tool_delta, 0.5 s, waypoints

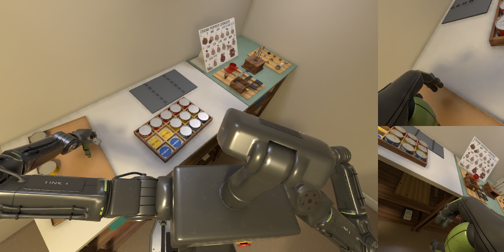R 536 705 403, -5 100 7, -44 -9 89, 28, tips 15 25 124, 24 68 125, 6 69 125, -10 40 66, -22 39 59. L -367 770 420, 0 100 -1, 12 -1 -99, 82, tips 15 2 124, 24 -95 125, 6 -96 125, -10 -40 66, -21 -39 60. Base. Camera 851, 9 80 60, 99 -12 0

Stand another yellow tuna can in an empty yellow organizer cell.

R501500500500500500501t500500500i500500500m500500500r500500500l500500500 L329574511500501507501t500500500i500500500m500499500r500499499l500500499 B500500500
